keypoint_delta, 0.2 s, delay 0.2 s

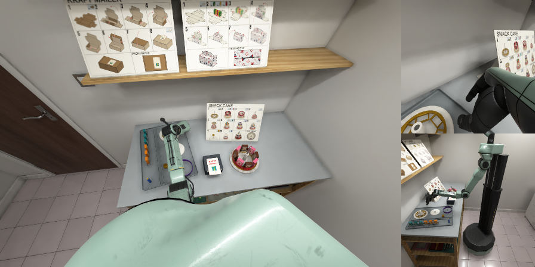R -154 784 654, -28 88 39, 80 0 60, 20, tips 19 29 148, 20 83 150, 8 52 89, -14 48 79. Base. Head -43 52. Camera 1702, 0 79 62, 100 0 0

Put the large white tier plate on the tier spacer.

R416519530497498508507498509t500500500i500500500m500500500r500500500 B500500500
